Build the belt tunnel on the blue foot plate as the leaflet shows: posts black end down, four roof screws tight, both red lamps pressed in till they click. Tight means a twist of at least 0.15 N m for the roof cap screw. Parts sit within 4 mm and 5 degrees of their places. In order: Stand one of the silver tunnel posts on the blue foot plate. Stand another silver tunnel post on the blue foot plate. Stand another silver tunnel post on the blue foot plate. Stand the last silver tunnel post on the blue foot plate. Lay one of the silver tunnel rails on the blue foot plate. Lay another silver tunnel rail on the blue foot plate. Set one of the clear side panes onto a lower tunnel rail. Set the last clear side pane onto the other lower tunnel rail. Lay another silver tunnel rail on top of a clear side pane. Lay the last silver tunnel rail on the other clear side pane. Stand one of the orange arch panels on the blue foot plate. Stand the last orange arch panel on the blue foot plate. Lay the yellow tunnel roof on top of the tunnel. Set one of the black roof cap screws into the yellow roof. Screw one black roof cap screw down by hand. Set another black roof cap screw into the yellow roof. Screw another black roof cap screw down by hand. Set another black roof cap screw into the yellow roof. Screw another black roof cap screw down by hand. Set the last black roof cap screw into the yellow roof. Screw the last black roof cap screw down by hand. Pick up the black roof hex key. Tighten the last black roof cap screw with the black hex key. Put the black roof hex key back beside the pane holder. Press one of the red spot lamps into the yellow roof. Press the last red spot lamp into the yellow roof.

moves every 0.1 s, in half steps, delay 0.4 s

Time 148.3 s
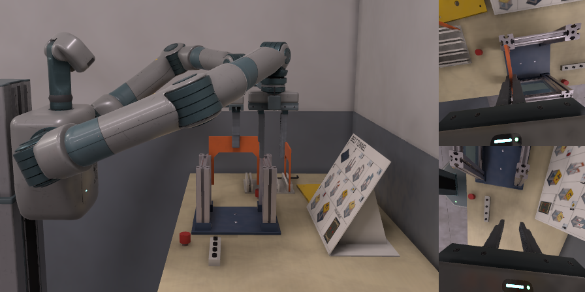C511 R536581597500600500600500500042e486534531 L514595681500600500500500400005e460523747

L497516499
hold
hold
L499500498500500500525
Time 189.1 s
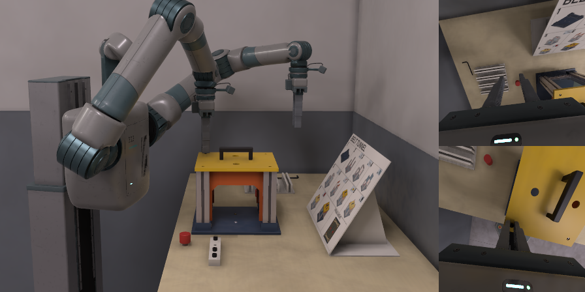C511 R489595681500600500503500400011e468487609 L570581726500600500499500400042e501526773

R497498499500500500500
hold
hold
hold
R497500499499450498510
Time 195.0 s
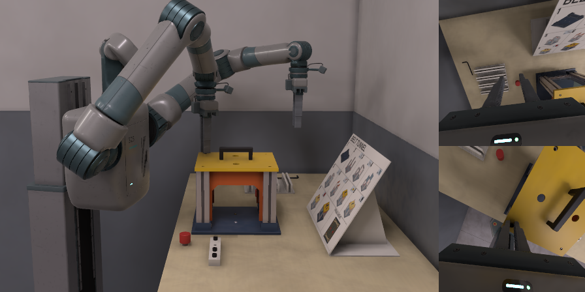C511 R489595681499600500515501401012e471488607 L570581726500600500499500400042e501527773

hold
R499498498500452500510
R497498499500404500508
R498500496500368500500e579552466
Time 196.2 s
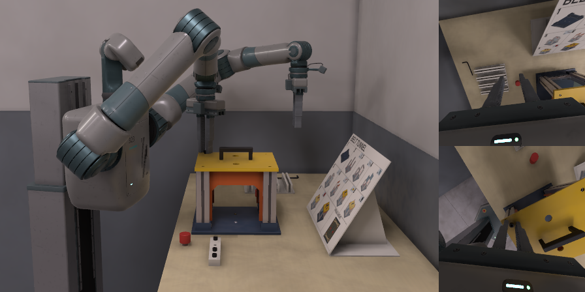C511 R489595681500600500591500459020e490503600 L570581726500600500499500400042e501527773

R497500499500350500500
R497500499500350500500
R497498499500350500500
R499498498500350500500e535568508
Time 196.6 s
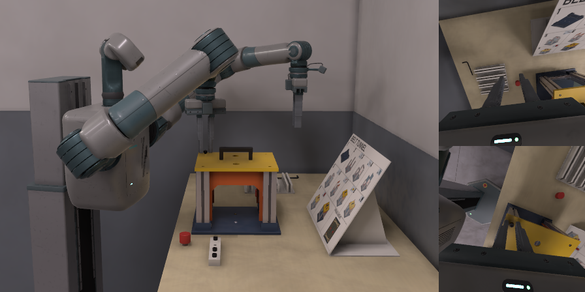C511 R489595681500600500595500532020e498512598 L570581726500600500499500400042e501526773

R497498499500350500500
R496498497500350500500
R496500497500352500500
R499500498502352499500
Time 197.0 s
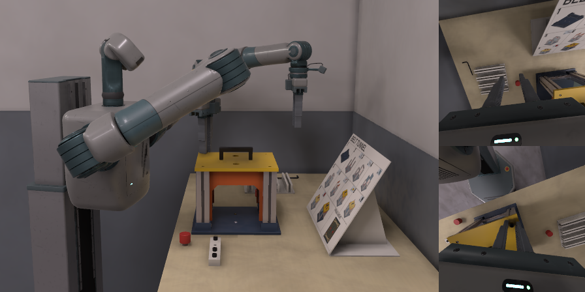C511 R489595681500600500528500596020e507527598 L570581726500600500499500400042e501526773

R497500499502350499500e519558515
R497498499499350498500
R497498499499358498500
R497498499499398498500
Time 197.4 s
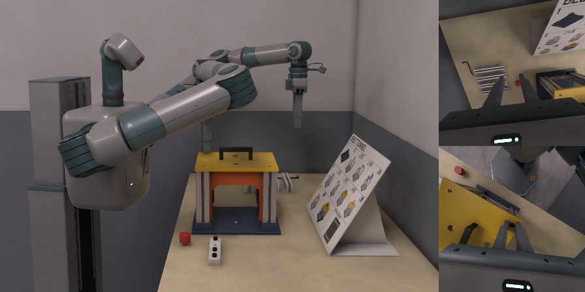C511 R489595681499600500455500589020e510535600 L570581726500600500499500400042e501527773

R497498499500444500500
hold
R496498497
hold
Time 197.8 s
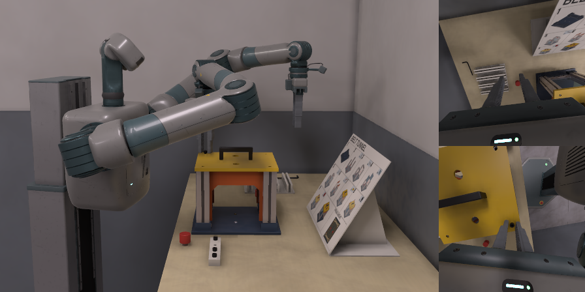C511 R489595681500600500401500517020e514546603 L570581726500600500499500400042e501527773

hold
R497500499500548500480
R497500499500594500500
R497498499499632498500
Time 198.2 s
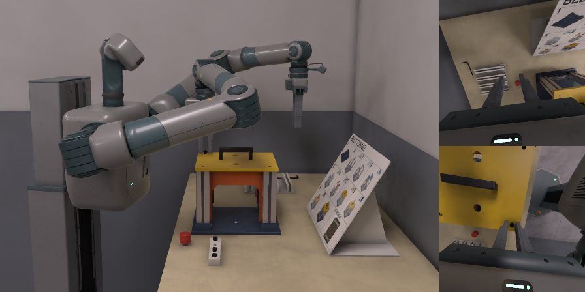C511 R489595681500600500400500501020e514547603 L570581726500600500499500400042e501527773

R499498498499644498500e484444485
R499498498500648500500
R499498498500650500500
R499498498500650500500
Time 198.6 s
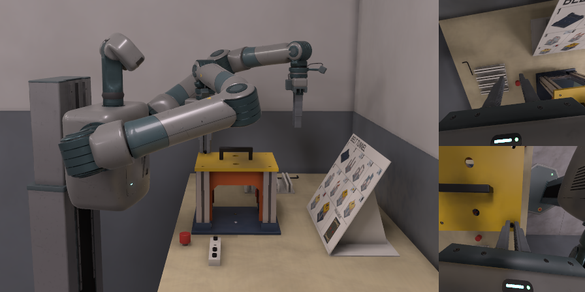C511 R489595681499600500405500531012e513543602 L570581726500600500499500400042e501527773

R499498498499650498500e471434492
R499498498499650498500
R499498498499650498500
R499498498500650500500
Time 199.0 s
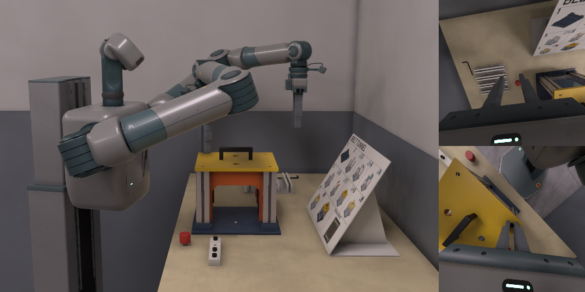C511 R489595681499600500460500592012e510533599 L570581726500600500499500400042e501526773

R499498498500650500500e459430498
R499498498499650498500
R499498498499650498500
R499498498499650498500
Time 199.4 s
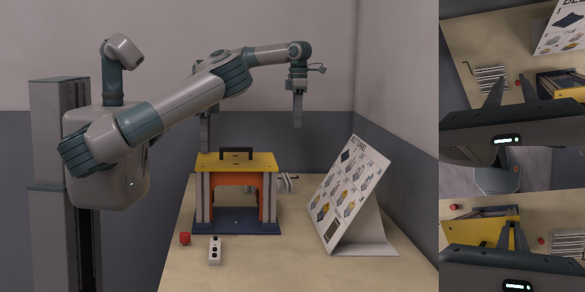C511 R489595681500600500543500590012e504522598 L570581726500600500499500400042e501526773

R498498496499650498500e439430512
R498498496499650498500
R499498498499650498500
R499498498499650498500e424432528
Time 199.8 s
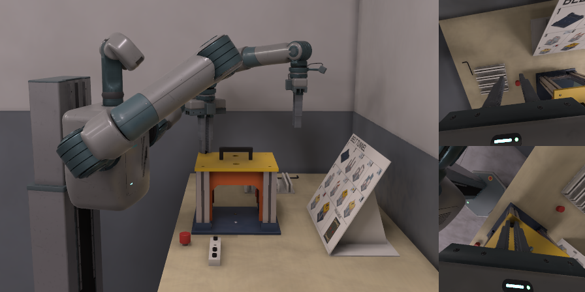C511 R489595681499600500596501526012e496510599 L570581726500600500499500400042e501526773

R498498496499650498500
R498498496499650498500
R499498498499642498500 L497498499
R499498498499602498500
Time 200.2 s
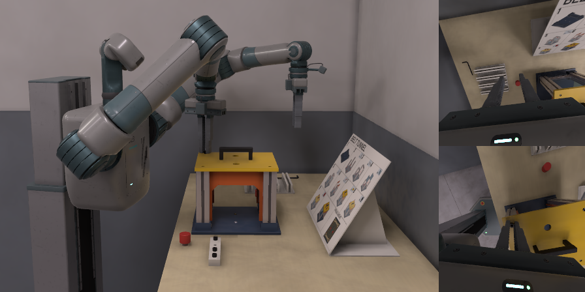C511 R489595681499600500583500444012e485498602 L570581726500600500499500400042e501527773

R499498498499556498500
hold
hold
hold
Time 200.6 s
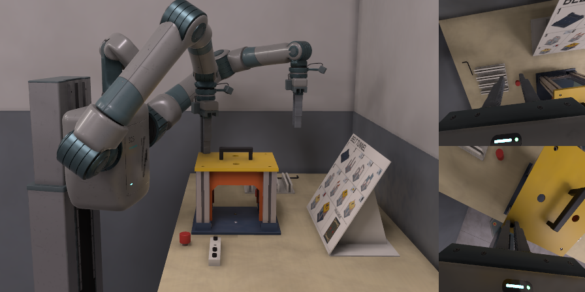C511 R489595681499600500515500401012e472489607 L570581726500600500499500400042e501527773

hold
R496498497500452500510
R496498497500404500508e556534478
R497498499500368500500
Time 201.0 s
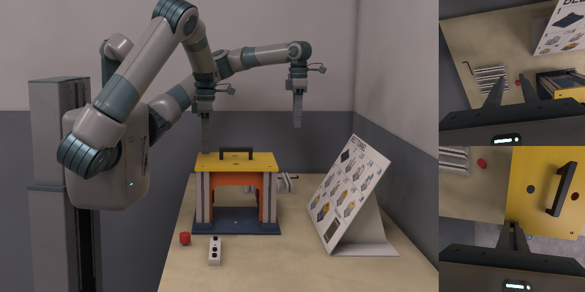C511 R489595681500600500499500400012e471488608 L570581726500600500499500400042e501527773

R499500498502356499500
R497500499502352499500
R497500499500352500500
R497498499500350500500e573574480
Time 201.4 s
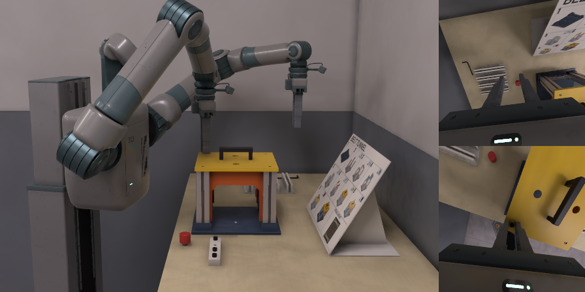C511 R489595681499600500530500404020e474490606 L570581726500600500499500400042e501527773

R497498499500350500500
R499498498500350500500
R499498498500352500500
R499500498500352500500e554574496
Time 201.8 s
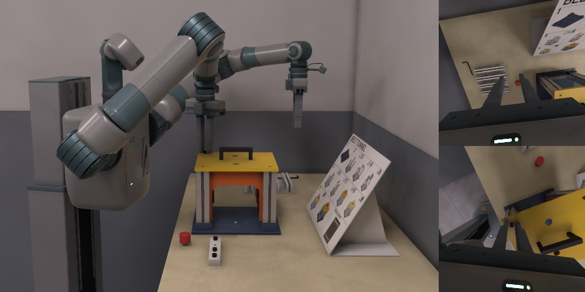C511 R489595681500600500595500469020e491504600 L570581726500600500499500400042e501527773

R497500499500352500500
R496500497500350500500
R496498497500350500500
R497498499500350500500e535568508
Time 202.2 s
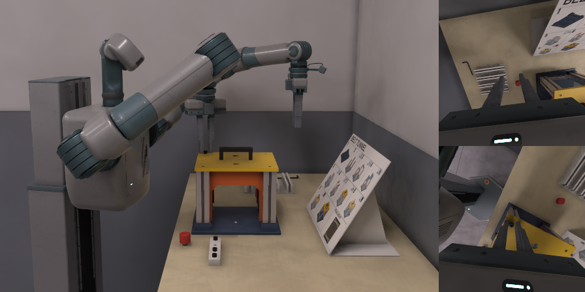C511 R489595681500600500586500551020e500516598 L570581726500600500499500400042e501527773

R497498499500350500500
R497500499500350500500
R497500499500350500500
R497500499500350500500e520560515
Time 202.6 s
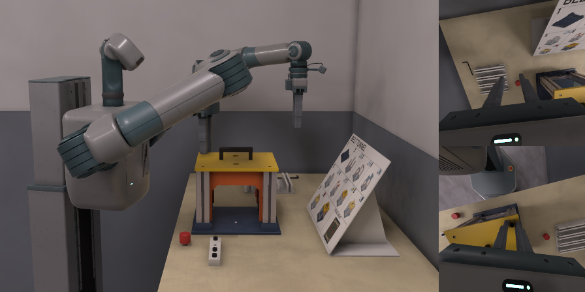C511 R489595681500600500518500598020e507528598 L570581726500600500499500400042e501526773

R497498499500350500500
R497498499499350498500
R497498499501358497500
R497498499500398500500
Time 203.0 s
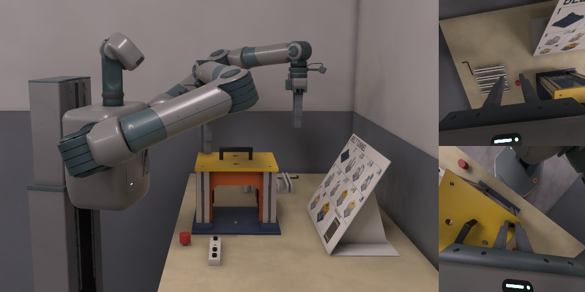C511 R489595681499600500446500584020e511536600 L570581726500600500499500400042e501526773

R496498497500444500500
R496498497
hold
hold
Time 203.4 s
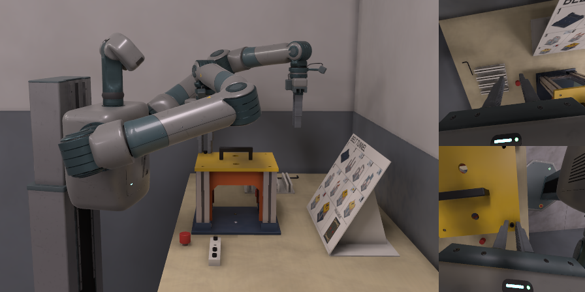C511 R489595681500600500401500516020e513545602 L570581726500600500499500400042e501527773

hold
R499500498500548500480
R497500499500596500500
R497498499500632500500e487450486
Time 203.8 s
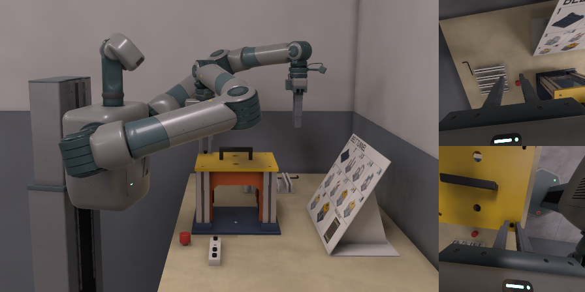C511 R489595681500600500400500501020e514547603 L570581726500600500499500400042e501527773

R499498498499646498500
R499498498500648500500
R499498498500650500500
R499498498500650500500
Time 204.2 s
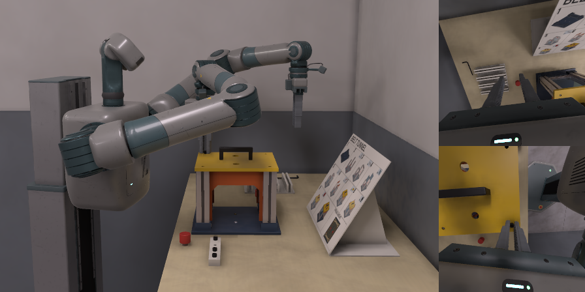C511 R489596681499600500405500531012e514546602 L570581726500600500499500400042e501527773

R499498498499650498500e473436491
R499498498499650498500
R499498498499650498500
R499498498500650500500e464432495
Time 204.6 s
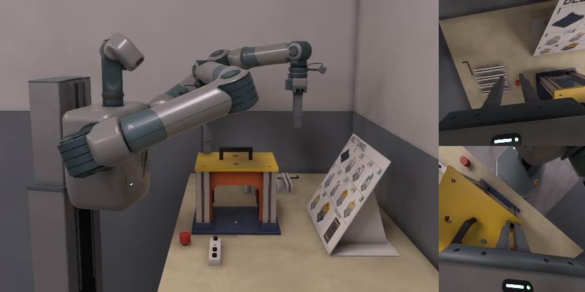C511 R489596681499600500470500595012e510534600 L570581726500600500499500400042e501527773

R499498498500650500500
R499498498500650500500
R499498498499650498500
R499498498499650498500e446428508
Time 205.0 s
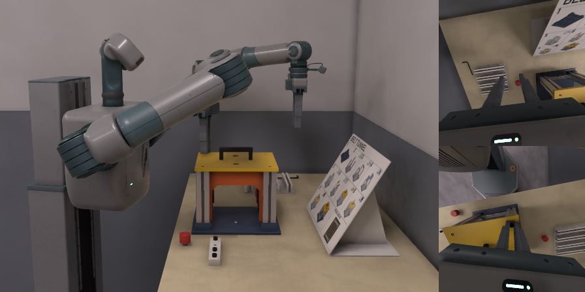C511 R489596681499600500553501585012e505523598 L570581726500600500499500400042e501527773

R499498498499650498500
R499498498499650498500
R499498498499650498500e430430520
R499498498499650498500
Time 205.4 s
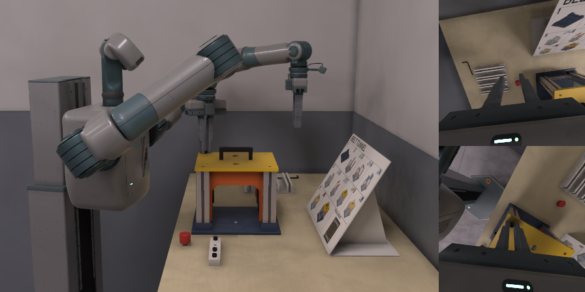C511 R489596681499600500599501516012e497511599 L570581726500600500499500400042e501526773

R499498498499650498500
R498498496499650498500
R499498498499642498500
R499498498499602498500
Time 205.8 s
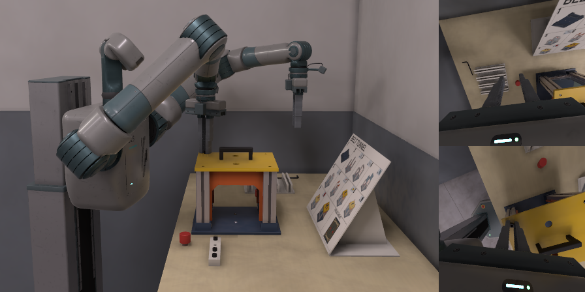C511 R489596681499600500577501436012e486499601 L570581726500600500499500400042e501527773

R499498498499556498500
hold
hold
hold
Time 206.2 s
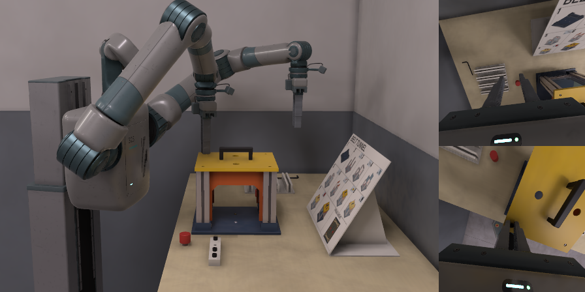C511 R489596681499600500508500400012e474490606 L570581726500600500499500400042e501527773

hold
R497498499500452500510e525514492
R497498499500404500508
R496498497500368500500
R498500496500356500500
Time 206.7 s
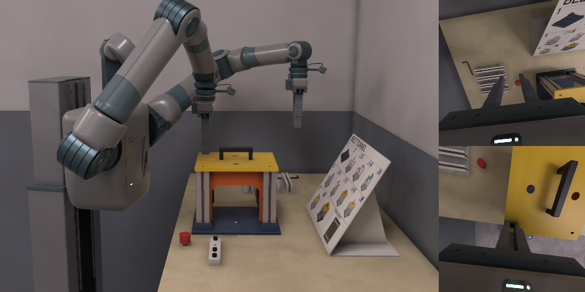C511 R489596681499600500499500400012e472489607 L570581726500600500499500400042e501527773

R499500498502352499500
R497498499502352499500
R497498499502350499500e571572481
R497498499500350500500
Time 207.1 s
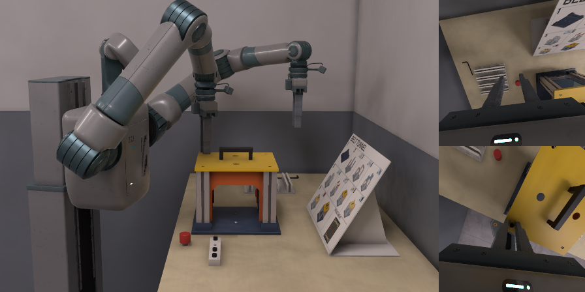C511 R489596681499600500548500413020e482496603 L570581726500600500499500400042e501526773

R497498499500350500500
R497500499500352500500
R497500499500352500500e550576498
R499500498500352500500
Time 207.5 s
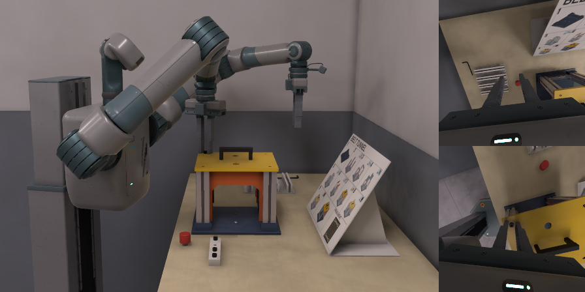C511 R489596681500600500598500479020e494507599 L570581726500600500499500400042e501526773

R497498499500350500500
R497498499500350500500e538570506
R496498497500350500500
R496500497500350500500
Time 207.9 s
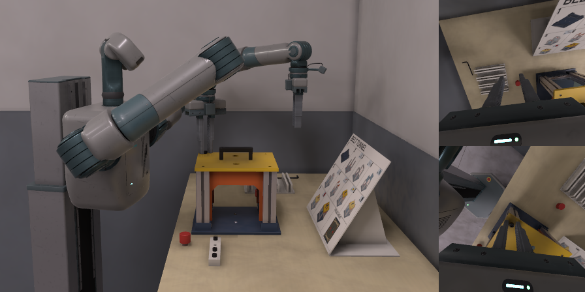C511 R489596681500600500586500551020e501517598 L570581726500600500499500400042e501526773

R497500499500350500500
R497500499500350500500e522560514
R499498498500350500500
R497498499499350498500
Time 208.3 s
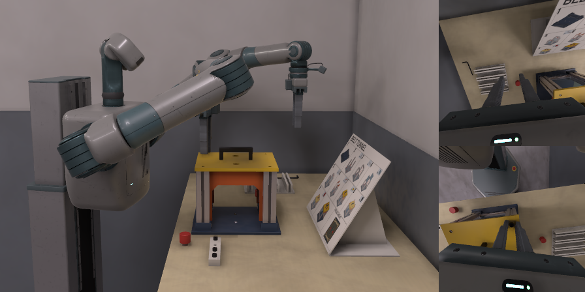C511 R489596681500600500507500600020e509531599 L570581726500600500499500400042e501526773

R496498497499350498500
R497498499501358497500
R499498498500398500500
R499500498500444500500
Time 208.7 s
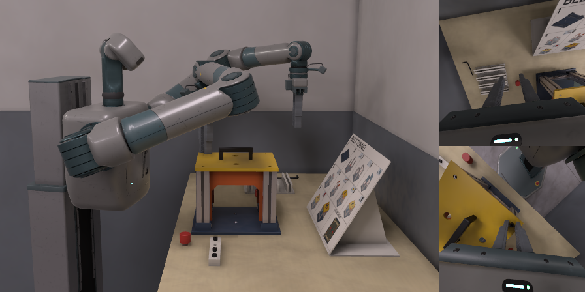C511 R489596681499600500429499570020e512541601 L570581726500600500499500400042e501527773

hold
hold
R496498497
hold
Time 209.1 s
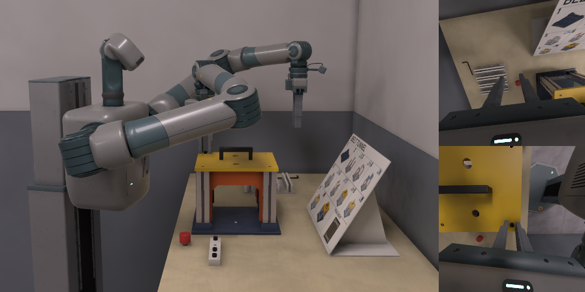C511 R489596681500600500400500506020e514548603 L570581726500600500499500400042e501526773

R496498497500526500480
R497498499500572500500
R497498499500614500500
R497498499500638500500e486448485
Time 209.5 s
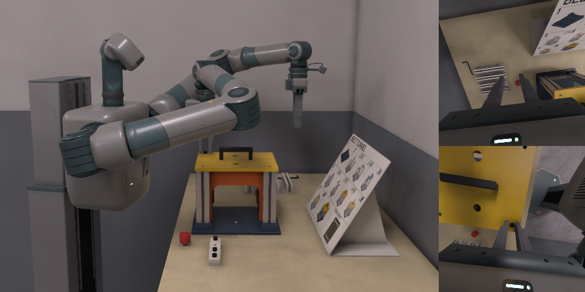C511 R489596681500600500400500501020e514548603 L570581726500600500499500400042e501526773

R497498499500646500500
R499498498500648500500
R499498498500650500500
R499498498500650500500
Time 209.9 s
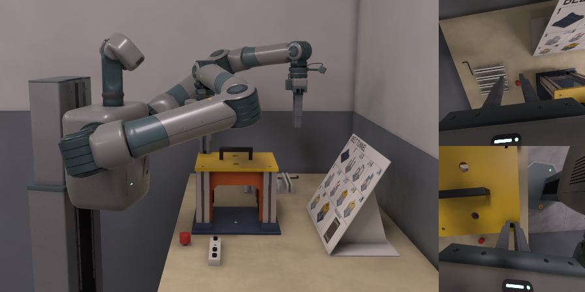C511 R489596681500600500409500541012e513543602 L570581726500600500499500400042e501527773

R499498498499650498500e473436491
R499498498499650498500
R499498498499650498500
R499498498500650500500e462432496
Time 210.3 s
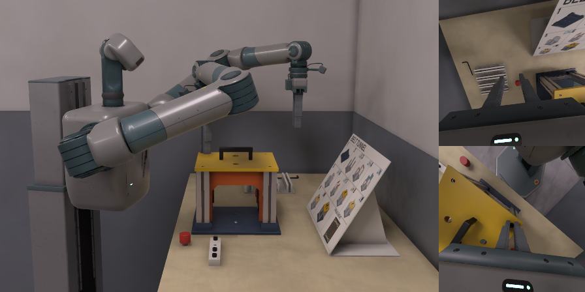C511 R489596681499600500460500592012e511536600 L570581726500600500499500400042e501527773

R499498498500650500500
R499498498500650500500
R499498498500650500500
R499498498499650498500e446428508
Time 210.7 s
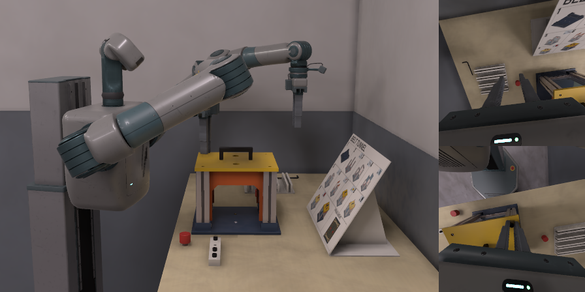C511 R489596681500600500553500585012e504522598 L570581726500600500499500400042e501527773

R498498496499650498500
R498498496499650498500
R498498496499650498500e429428523
R499500498499650498500
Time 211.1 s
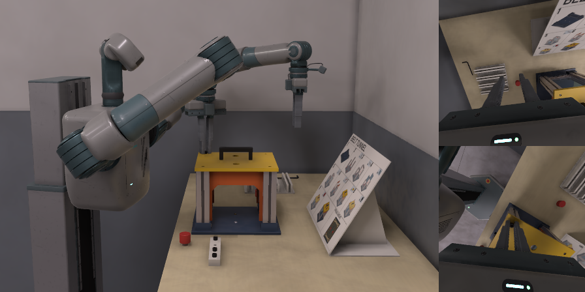C511 R489596681499600500599501516012e497511599 L570581726500600500499500400042e501527773

R497500499499650498500
R496500497499650498500
R499498498499624498500
R499498498499578498500
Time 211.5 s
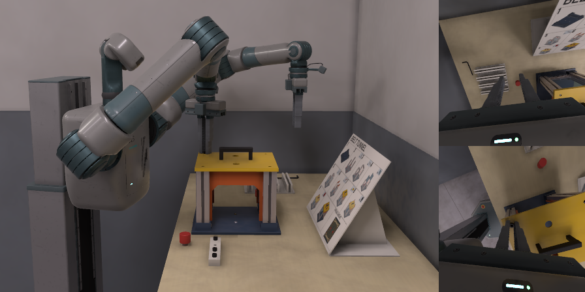C511 R489596681499600500577501436012e485499602 L570581726500600500499500400042e501526773

hold
R499498498500512500500
hold
hold
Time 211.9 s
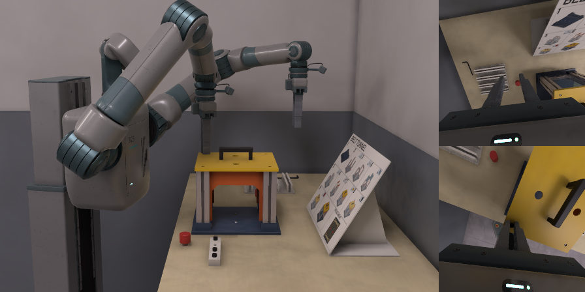C511 R489596681500600500515500401012e476491606 L570581726500600500499500400042e501526773

R497498499500454500510
R497498499500406500508e552536479
R496500497500370500500
R499500498502358499500
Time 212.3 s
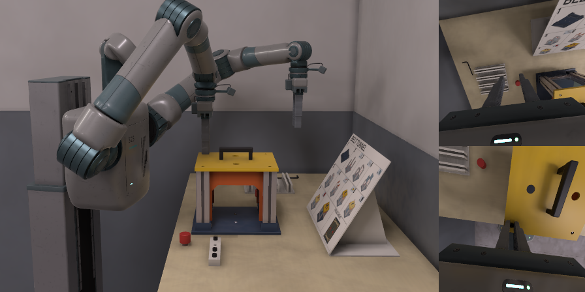C511 R489596681500600500499500400012e473490607 L570581726500600500499500400042e501526773

R497498499502356499500
R497498499500354500500
R497498499500354500500e570572484
R497500499500354500500
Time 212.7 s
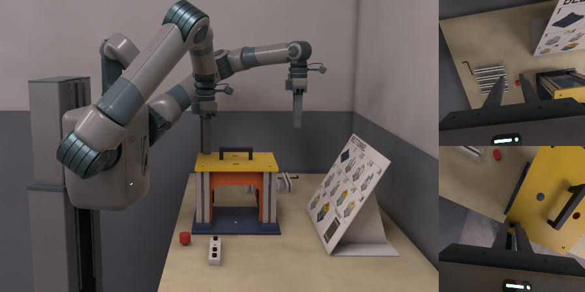C511 R489596681500600500547500412020e483496603 L570581726500600500499500400042e501527773

R497498499500354500500
R497500499500354500500
R499498498500354500500e550574498
R499500498500354500500
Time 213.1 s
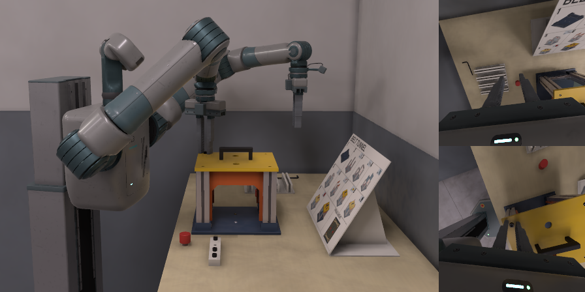C511 R489596681500600500597500476020e494508599 L570581726500600500499500400042e501526773

R497498499500354500500
R496500497500354500500e536568505
R496498497500354500500
R496500497500354500500
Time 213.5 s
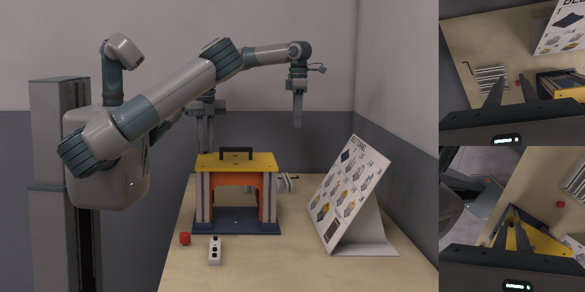C511 R489596681500600500588500547020e501517598 L570581726500600500499500400042e501526773

R497498499500354500500
R497500499500362500500
R497498499500400500500
hold
